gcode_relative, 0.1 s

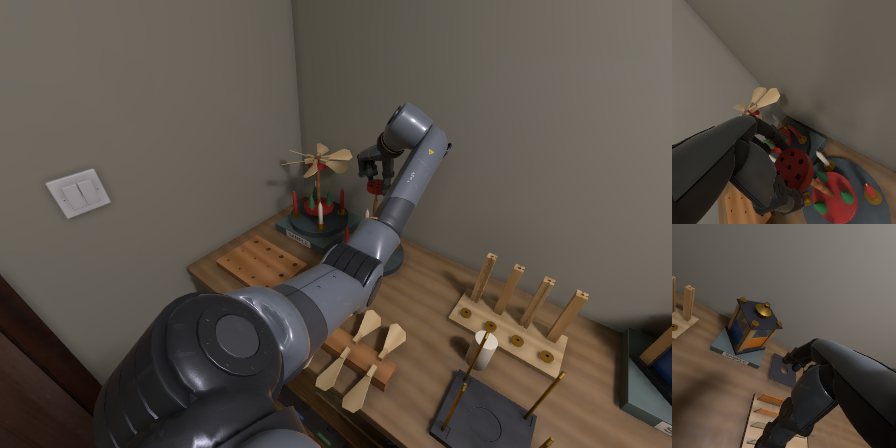R 550 -256 1149, 0 0 -100, 100 0 0, 96, tips 17 -13 122, 29 106 123, 6 107 125, -18 107 121. L 615 594 1079, 2 2 -100, -7 -100 -2, 35, tips 17 -10 124, 26 -79 125, 6 -45 64, -13 -42 57. Base. Head 54 36. Camera 102 71 1472, 48 65 -59, 81 -59 0

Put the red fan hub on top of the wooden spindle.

T2 G91 G1 X0.5 Y1.0 Z-2.1 A-0.1 B0.7 C0.0 S20.3
